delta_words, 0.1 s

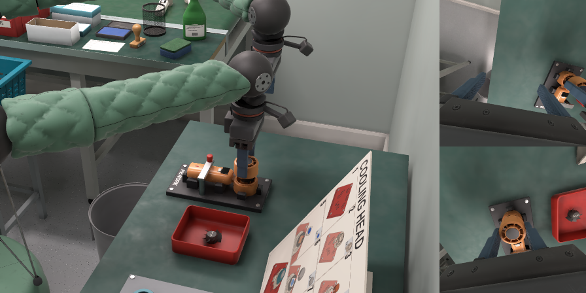R 63 721 1025, 0 100 0, -27 0 -96, 50. L 110 670 1206, 0 100 0, -27 0 -96, 110. Camera 801, 1 55 83, 100 -1 0

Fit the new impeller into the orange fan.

R down 8 tipaway 0 close 10 L right 0 open 1
